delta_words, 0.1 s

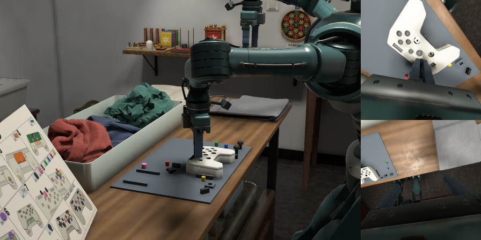R 238 251 1707, 0 100 0, 37 0 93, 110. L 47 495 1327, 0 100 0, 15 0 -99, 8. Base. Camera 1381, 0 29 96, 100 1 0

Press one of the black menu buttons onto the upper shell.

R down 1 L down 2 tipaway 0 close 7 B500500500
